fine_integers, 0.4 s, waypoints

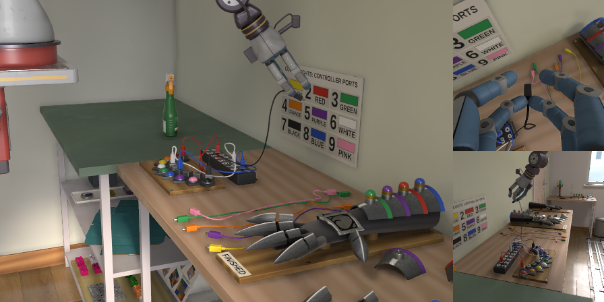R 733 -67 263, 59 -16 -79, -39 -91 -10, 26, tips 18 -21 147, 18 21 147, -18 7 144, -18 -9 145. Base. Camera 81 -1144 451, 39 88 -26, 92 -40 1
73260,-6671,26297,28723,-6464,10004,2633,1842,-2104,14650,1842,2129,14674,-1842,693,14381,-1842,-930,14457,0,0,0

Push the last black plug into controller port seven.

68686,67,31983,30932,-5019,6802,2647,1842,-2083,14644,1842,2083,14669,-1842,-401,13806,-1942,163,13957,-1,-18,1
